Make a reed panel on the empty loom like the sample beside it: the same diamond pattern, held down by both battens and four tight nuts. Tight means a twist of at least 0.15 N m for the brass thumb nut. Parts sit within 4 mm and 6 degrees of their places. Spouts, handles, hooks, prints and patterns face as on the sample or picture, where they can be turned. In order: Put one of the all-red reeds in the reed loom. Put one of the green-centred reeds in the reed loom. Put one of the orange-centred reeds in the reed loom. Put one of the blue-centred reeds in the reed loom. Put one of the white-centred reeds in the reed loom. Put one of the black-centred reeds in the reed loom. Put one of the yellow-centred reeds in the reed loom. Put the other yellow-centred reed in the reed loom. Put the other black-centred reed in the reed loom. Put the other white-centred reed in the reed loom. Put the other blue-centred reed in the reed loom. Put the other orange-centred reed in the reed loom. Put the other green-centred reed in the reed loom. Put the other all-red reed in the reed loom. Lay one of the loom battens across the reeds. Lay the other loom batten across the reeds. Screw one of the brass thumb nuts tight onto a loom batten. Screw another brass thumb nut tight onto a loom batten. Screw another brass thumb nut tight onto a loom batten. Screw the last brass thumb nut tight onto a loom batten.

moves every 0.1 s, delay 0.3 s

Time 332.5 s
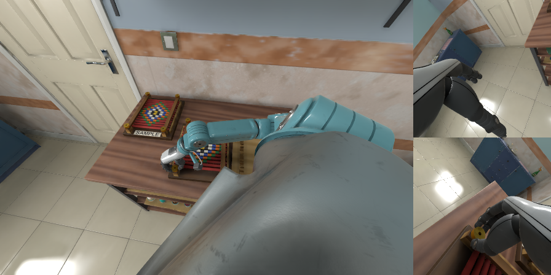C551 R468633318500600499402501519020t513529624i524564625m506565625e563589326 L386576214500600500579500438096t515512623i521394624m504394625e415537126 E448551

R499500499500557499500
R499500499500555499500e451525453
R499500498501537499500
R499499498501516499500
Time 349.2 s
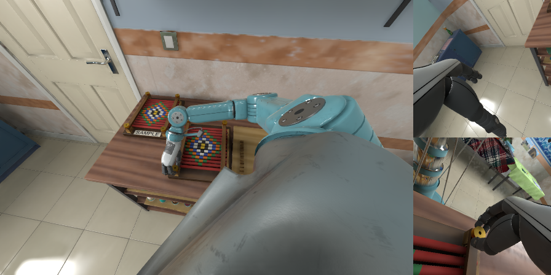C551 R468633318501600500438501422018t515531624i524565625m505565624e550574344 L386576214500600500579500438096t515512623i521394624m504394625e415537126 E448551

R500500498500554500500t502514496i498493498m501493498
R500500499500554500500t502512497i498494498m500494498e510537463
R499500499501555500500i499493498m500492497
R499500499501557500500t503515496
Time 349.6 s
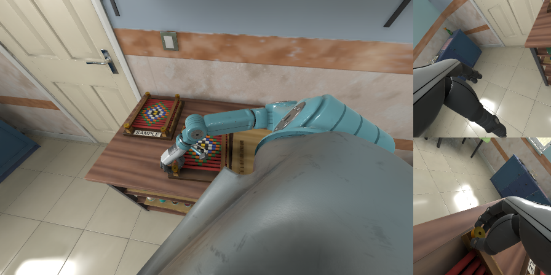C551 R468633318501600500401501487020t514531624i524565625m506566625e562581334 L386576214500600500579500438096t515512623i521394624m504394625e414537126 E448551

R499500500501558500500t503516495i499492498m500491497
R499500500501557500500
R499500500501557499500m500492497
R499500500500551499500m500493497e454522457
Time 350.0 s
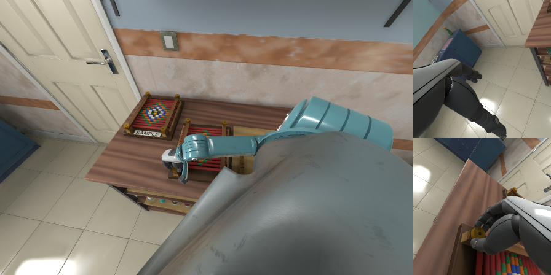C551 R468633318500600500421500562020t514530624i524565625m506565625e558600315 L386576214500600500579500438096t515512623i521394624m504394625e414537126 E448551

R499500500500530499500
R500500500501511499500
hold
R500500500500500499500
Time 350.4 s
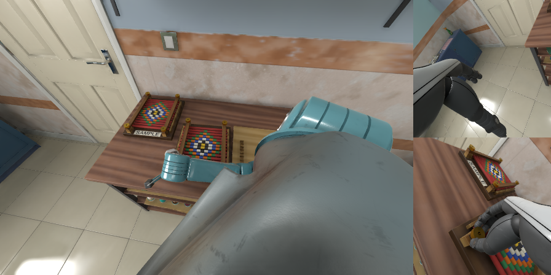C551 R468634318499600500475500597020t515529624i524564625m507565625e543609298 L386576214500600500579500438096t515512623i521394624m504394625e415537127 E448551

hold
Rt502515496i499494498m500494498
Rt501507498i499497499m500497499
Rt500499500i500501500m500501500
R500500500500499500500
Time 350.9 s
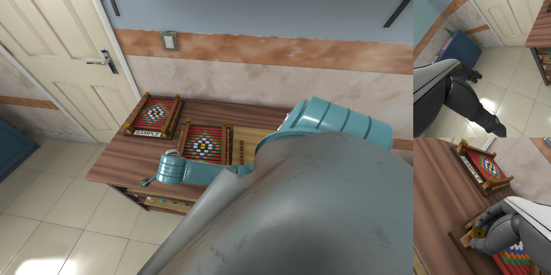C551 R468634318500600500477500597021t515529624i524565625m507565625e543609297 L386576214500600500579500438096t515512623i521394624m504394625e415537126 E448551

R500500500500498500500t500498500i500502500m500502500
R500500500500484500500t500498500i500502500m500502500
R501500499500463500500t500497500i500504500m500504500
R501500500500449500500t500496500m500504500
R501500500500444500500e541465554
R501500500499443500500m500501500
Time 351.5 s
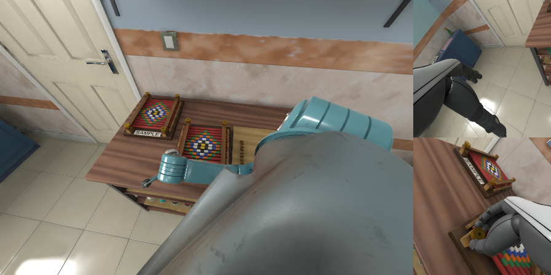C551 R467634318500600500462500592026t515526624i524567625m507568625e549607303 L386576214500600500579500438096t515512623i521394624m504394625e415537127 E448551

R501500500499444500500i500501500
R501500500499444500500
R500500501499444500500
R499499502498445500500
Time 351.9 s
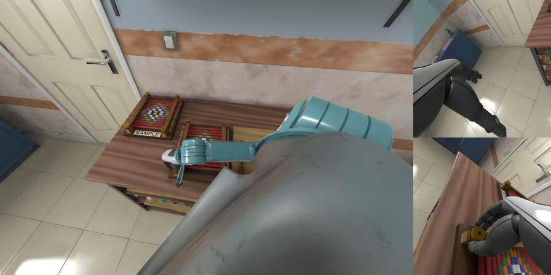C551 R468634318501600501407501537032t515523624i524570625m507571625e562591325 L386576214500600500579500438096t515512623i521394624m504394625e415537126 E448551

R499499503498446500500e475468532
R499499502499445500500
R499499503499445501500
R499500500498444500500
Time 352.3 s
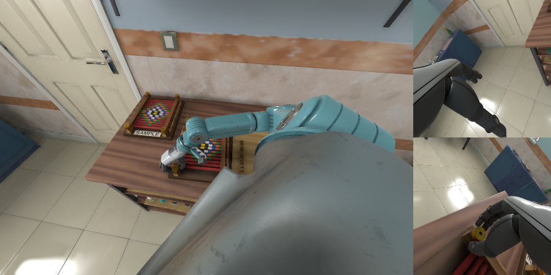C551 R468634318501600501408501460033t515523624i524571625m507571625e557576340 L386576214500600500579500438096t515512623i521394624m504394625e415537126 E448551

R498500500499443500500
R498499500500443500500
R498499500500443500500
R499500500500444499500e449496496
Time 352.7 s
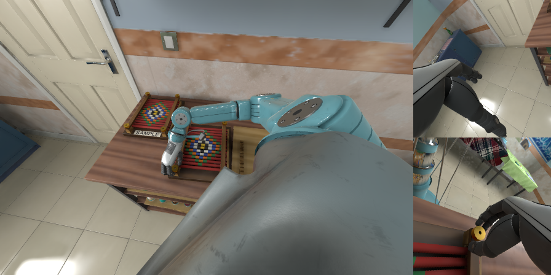C551 R468634319500600500464500407033t515523624i524571625m507571625e540576343 L386576214500600500579500438096t515512623i521394624m504394625e414537126 E448551

R499500499501444499500
R499500500501458500500e466491497
R500500500501479500500
hold
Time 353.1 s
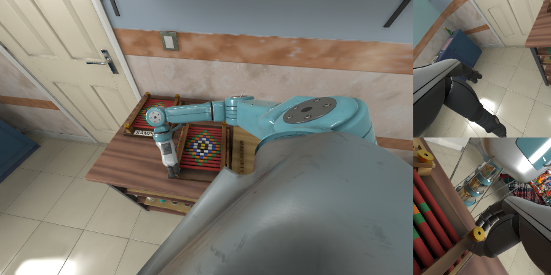C551 R467634318500600499542499409033t515523624i524571625m507571625e520575341 L386576214500600500579500438096t515512623i521394624m504394625e415537126 E448551

hold
hold
R499500499t500504500i500497500m500497500
Rt500506500i500495500m500495500
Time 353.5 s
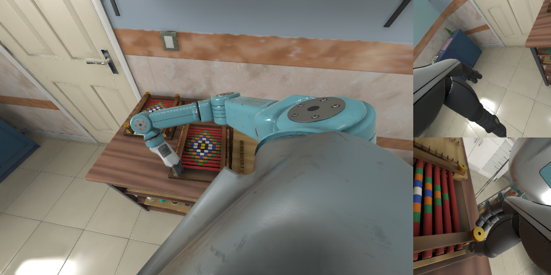C551 R467633318500600500566500425033t515523624i524571625m507571625e516574341 L386576214500600500579500438096t515512623i521394624m504394625e414537126 E448551

R500500500500501500500
R500500500500505500500t500505500i500495500m500495500
R500500501500523500500t501507498i499497499m500497499
R500500501500542500500t502522492i498490497m499490496
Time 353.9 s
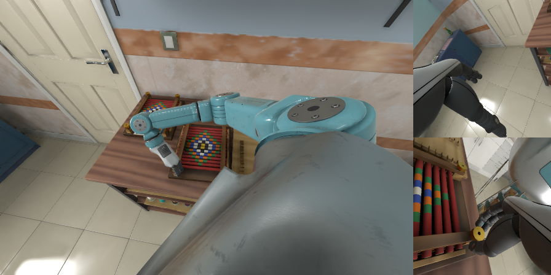C551 R467633318500600500566500425026t515527624i524568625m507568625e516574341 L386576214500600500579500438096t515512623i521394624m504394625e415537126 E448551

R501500501500553500500t504534485i497483494m499484493
R501500500500555500500t504532486m499485493
R501500500500556500500i497482494m499484493e551496505
R501500499500556500500t504530487i497483494
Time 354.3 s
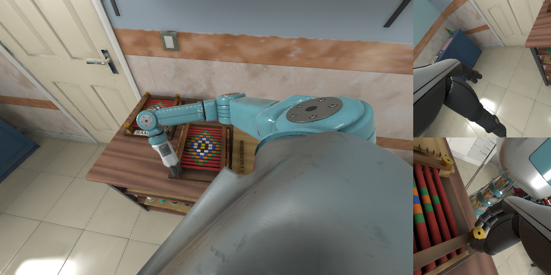C551 R467634318500600501531500405020t515531624i524566625m506565625e527575343 L386576214500600500579500438096t515512623i521394624m504394625e415537126 E448551

R501500499500556501500t504528489i497484495m500486495
R501500499500556501500t503525490i498486495m500488495
R501500498500555500500t503523492i498488496m500489496e539504488
R500500498500553500500t502518494i498490497m500491497e533523476
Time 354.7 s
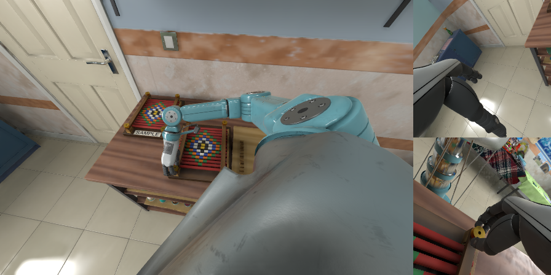C551 R468634319501600501453501412019t515531624i524565625m505565624e547573344 L386576214500600500579500438096t515512623i521394624m504394625e415537126 E448551

R500500498500553500500t502517495i498491498m500492497e525532469
R500500498500554501500t503516495i499492498m501493497
R500500499500555501500t503515495
R499500499501557500500
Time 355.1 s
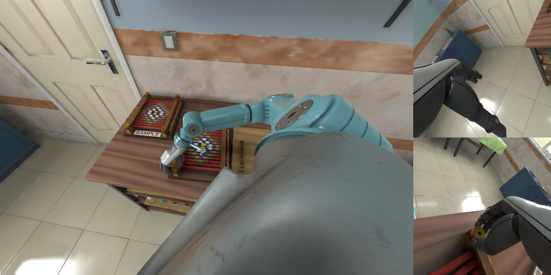C551 R468634318501600500405501470019t514530624i524565625m506565625e561580336 L386576214500600500579500438096t515512623i521394624m504394625e415537126 E448551

R499500499501557500500t504518495i498491498m499491497
R499500499501557500500t504521493i498490497m499490496
R499500499500557500500i498489497
R498500500500556499500i498490497
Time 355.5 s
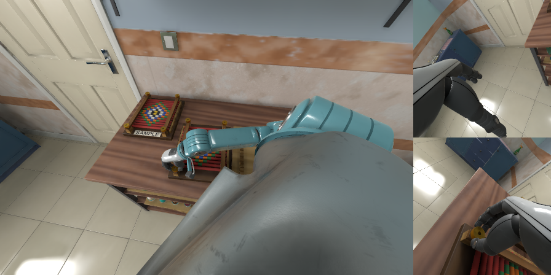C551 R468634318500600500411500546020t514530624i524565625m507565625e559597319 L386576214500600500579500438096t515512623i521394624m504394625e414537126 E448551

R499500499501539499500t503520493
R499500499501518499500
hold
hold
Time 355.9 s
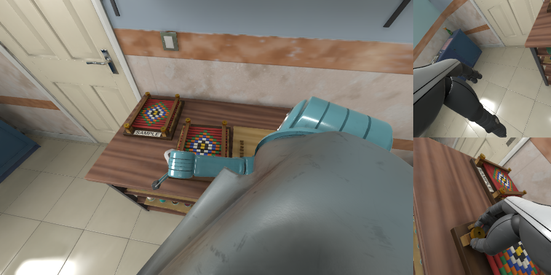C551 R467634318499600499469500595020t514530624i524565625m506564625e544609299 L386576214500600500579500438096t515512623i521394624m504394625e414537127 E448551

hold
hold
Rt503517495i499492498m500493498
Rt501507498i500497499m500497499
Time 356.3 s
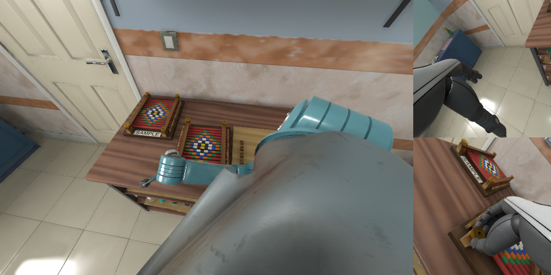C551 R467634318500600500477500597020t514530624i524565625m506565625e543609298 L386576214500600500579500438096t515512623i521394624m504394625e414537126 E448551

R499500500500499499500t500499500i500501500m500501500
R499500500500495500500
R500500500500477500500t500498500i500502500m500502500e520492521
R501500500499458500500t500498500i500502500m500502500
R502501500499447500500t500496500i500504500m500504500
R502500500499444500500e540461553
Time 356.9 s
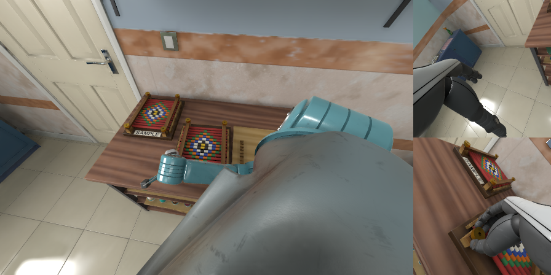C551 R467634318500600500464500593024t514528624i524566625m506567625e546608302 L386576214500600500579500438096t515512623i521394624m504394625e415537127 E448551

R501500500500444500500t500497500m500502500
R501500500499444500500t501498500i500501500
R501500501499445500500
R500499502499446500500
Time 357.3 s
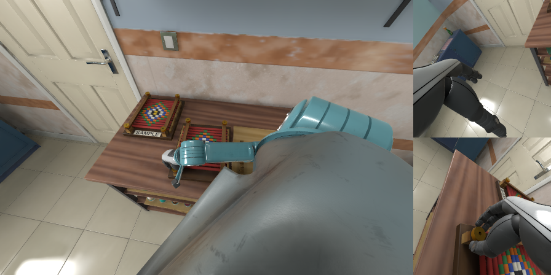C551 R468634318501600501409501541031t514524624i524570625m506570625e561594322 L386576214500600500579500438096t515512623i521394624m504394625e415537126 E448551

R500499502499447500500m501501500e484462536
R500500503499448500500e475470529
R499500504499448500500
R498499502498446500500
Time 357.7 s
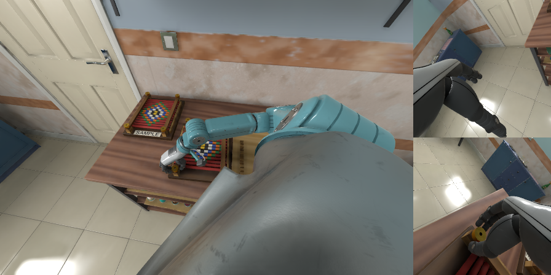C551 R468634317501600501406502465032t515523624i524570625m506570625e559577339 L386576214500600500579500438096t515512623i521394624m504394625e414537126 E448551

R498499500498444500500
R499499500499443500500
R499500500500443500500
R499500500500444500500
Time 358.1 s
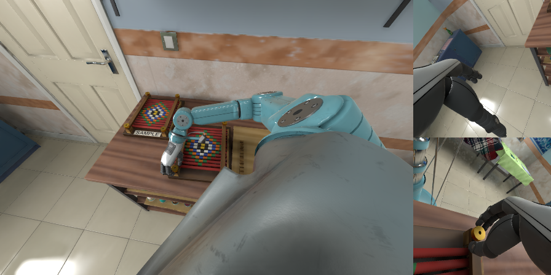C551 R467634319501600500456500410033t515523624i524570625m507571625e544575344 L386576214500600500579500438096t515512623i521394624m504394625e414537126 E448551

R499500499500444499500
R499500499501444499500e453494493
R499500500501459499500
R500500500501481500500
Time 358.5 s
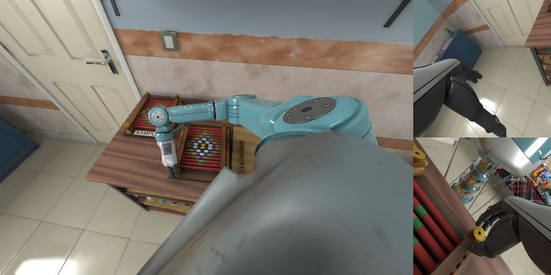C551 R467634318500600499535499406033t515523624i524570625m507571625e524576342 L386576214500600500579500438096t515512623i521394624m504394625e414537126 E448551

R501500500
R501500500500500500500
hold
Rt500503500i500496500m500496500
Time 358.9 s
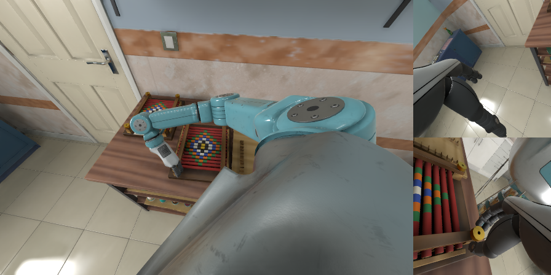C551 R467634318500600500566500425033t515523624i524570625m507571625e516574341 L386576214500600500579500438096t515512623i521394624m504394625e414537126 E448551

Rt500509500i500495500m500491500
R501500501500501500500t500510500i500495500m500493500
Rt500504500i500495500m500495500
R500500501500505500500t501508498i499495499m499496498
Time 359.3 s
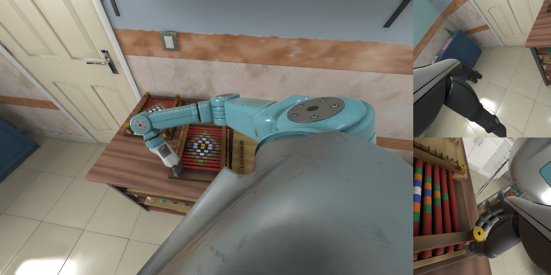C551 R467634318500600500566500425027t515526624i524568625m507568625e516574341 L386576214500600500579500438096t515512623i521394624m504394625e415537126 E448551

R500500500500517499500t503523492i498488496m499488495
R500500501500528500500t505536484i497482493m499482491
R500500501500534500500t505533485i498483494m499483492
R501499500500535500500t504527489i498486495m499486494
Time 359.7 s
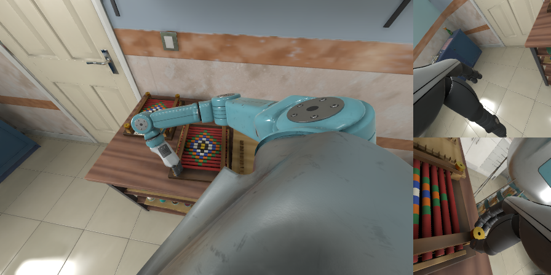C551 R467634318501600500558499418020t515529624i524565625m506565625e518575341 L386576214500600500579500438096t515512623i521394624m504394625e415537127 E448551

R501499500500535500500t504529487i498485494m499484493
R501499500500535500500t504533485i497483494m500483492
R501499500500536500500t505535483i497481493m500482491
R501499500500536500500e533495504
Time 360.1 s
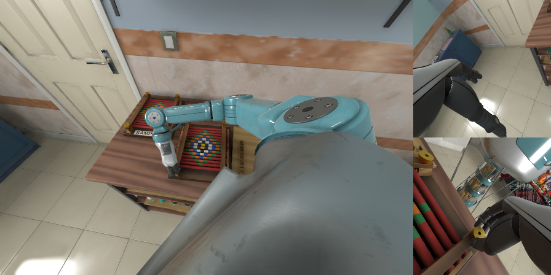C551 R467634318501600500512500401019t515531624i524565625m505564625e530576343 L386576214500600500579500438096t515512623i521394624m504394625e415537126 E448551

R501499500500535500500
R501499499501535500500i496482493
R501499499501536500500
R501499499500536501500
